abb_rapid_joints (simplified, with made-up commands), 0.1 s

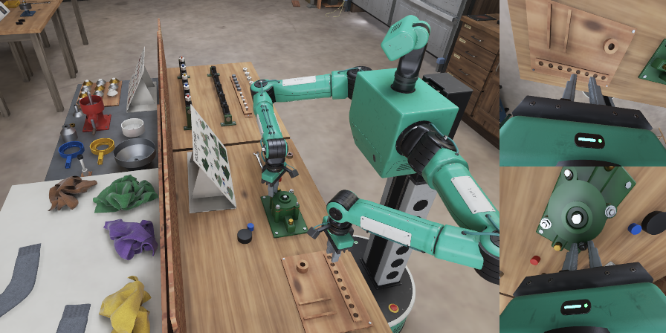R joints 79 23 -93 108 78 -87 -48, 487 -21 99, 0 -1 -100, 71 70 0, 20. L joints 112 78 -122 132 -94 79 -123, 403 358 157, -1 0 -100, 5 -100 0, 24. Torso joints 691. Base. Camera 818 1016 1083, -17 -76 -62, -98 22 1
T_ROB_R: MoveAbsJ [78.8,23.0,-93.0,108.4,77.7,-86.5,-48.3], v10, fine, tool0;
T_ROB_R: g_MoveTo 20.0;
T_ROB_L: MoveAbsJ [111.7,77.7,-122.0,132.2,-93.7,79.0,-123.4], v10, fine, tool0;
T_ROB_L: g_MoveTo 24.0;
Set_torso [691.2];
Set_base [0.0,0.0,0.0];

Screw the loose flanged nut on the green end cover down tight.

T_ROB_R: MoveAbsJ [80.1,23.1,-94.4,108.3,78.8,-85.1,-74.3], v60, fine, tool0;
T_ROB_L: MoveAbsJ [111.7,77.7,-121.9,132.3,-93.7,79.1,-123.4], v10, fine, tool0;
